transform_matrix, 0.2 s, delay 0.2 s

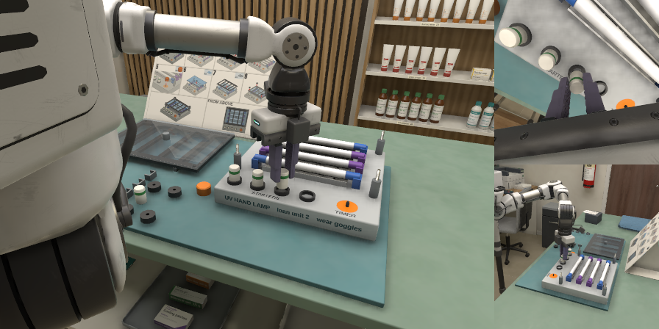R 658 -55 92, 0 0 -100, 76 -65 0, 19. Base. Camera 145 -184 394, 82 32 -48, 36 -93 1
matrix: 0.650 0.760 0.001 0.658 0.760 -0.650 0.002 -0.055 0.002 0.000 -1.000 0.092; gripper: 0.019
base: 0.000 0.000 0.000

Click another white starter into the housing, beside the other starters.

matrix: 0.650 0.760 0.002 0.659 0.760 -0.650 0.002 -0.055 0.003 0.000 -1.000 0.085; gripper: 0.000
